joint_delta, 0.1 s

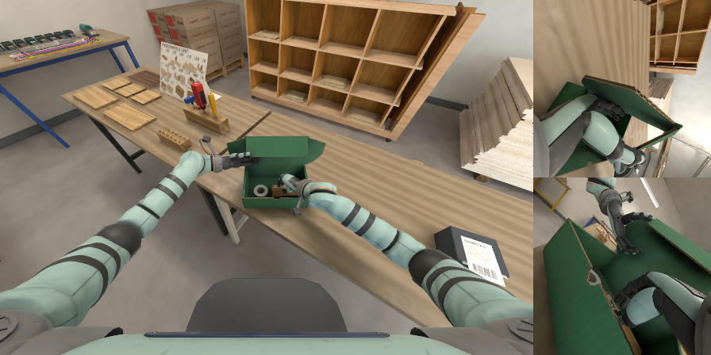R joints 27 32 -44 101 30 -43 36, 490 -60 47, 31 22 -92, 75 54 38, 12, tips 12 27 104, 18 52 105, 3 52 105. L joints 37 27 -29 71 127 -60 90, 543 48 161, -3 -94 33, -47 30 83, 64, tips 12 -1 104, 18 -76 106, 4 -77 105. Torso joints 336. Base. Head 0 49. Camera 87 1 610, 63 0 -78, 0 -100 0

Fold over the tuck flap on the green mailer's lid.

R497496494481492516492536t501465499i500501500m500501500 L512497493479511491522483t501494501i500500500m500501500 T499 B500500500
